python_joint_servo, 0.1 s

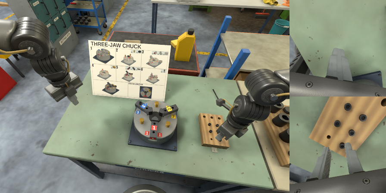R joints 98 50 -125 132 -64 -14 -50, 367 -327 81, 0 0 -100, 60 -80 0, 28. L joints 108 40 -116 114 -71 6 33, 480 290 173, 0 0 -100, 78 -62 0, 0. Torso joints 844. Base. Camera 125 -2 653, 62 0 -78, -1 -100 0
right.servo_j([1.713, 0.874, -2.176, 2.298, -1.125, -0.252, -0.878])
right.gripper.move(0.028)
left.servo_j([1.881, 0.705, -2.032, 1.993, -1.244, 0.110, 0.580])
left.gripper.move(0.000)
torso.move(0.844)
base.move(0.000, 0.000, 0.000)

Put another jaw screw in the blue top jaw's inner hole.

right.servo_j([1.703, 0.914, -2.179, 2.294, -1.126, -0.261, -0.911])
